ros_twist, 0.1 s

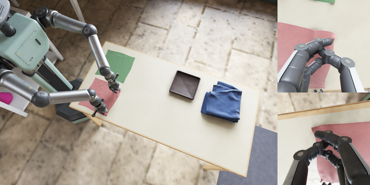R 641 -97 40, 7 0 -100, -100 -1 -7, 0, tips 0 2 142, 23 -9 141, 0 12 149, -23 -9 141. L 643 108 41, 7 0 -100, 100 1 7, 0, tips 0 -4 139, 23 7 141, 0 -12 149, -23 9 141. Base. Camera 1118 -328 1443, -19 33 -93, 90 43 -3

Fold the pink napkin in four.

right_twist: {linear: {x: -0.006, y: -0.003, z: 0.042}, angular: {x: -0.01, y: -0.05, z: 0.01}}
right_gripper: {position: 0.001}
right_thumb: {thumb_x: 0.000, thumb_y: -0.245, thumb_z: 0.145}
right_index: {index_x: 0.000, index_y: 0.135, index_z: 0.061}
right_middle: {middle_x: 0.000, middle_y: 0.130, middle_z: 0.060}
right_ring: {ring_x: 0.000, ring_y: 0.132, ring_z: 0.060}
left_twist: {linear: {x: -0.003, y: 0.000, z: 0.032}, angular: {x: 0.01, y: -0.11, z: -0.02}}
left_gripper: {position: 0.000}
left_thumb: {thumb_x: 0.000, thumb_y: 0.072, thumb_z: 0.053}
left_index: {index_x: 0.000, index_y: -0.048, index_z: 0.020}
left_middle: {middle_x: 0.000, middle_y: -0.042, middle_z: 0.030}
left_ring: {ring_x: 0.000, ring_y: -0.056, ring_z: 0.022}
cmd_vel: {linear: {x: 0.000, y: 0.000}, angular: {z: 0.00}}
